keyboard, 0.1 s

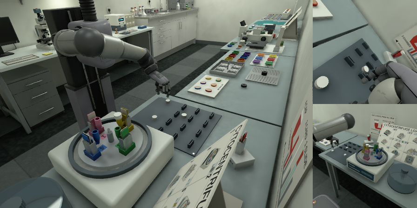R 11 411 761, 0 100 0, 81 0 -58, 25, tips 12 13 105, 13 65 106, 5 36 62, -8 34 55. Base. Camera 489, -3 52 85, 100 5 0

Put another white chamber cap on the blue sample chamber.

> d5 f10 w9 x1
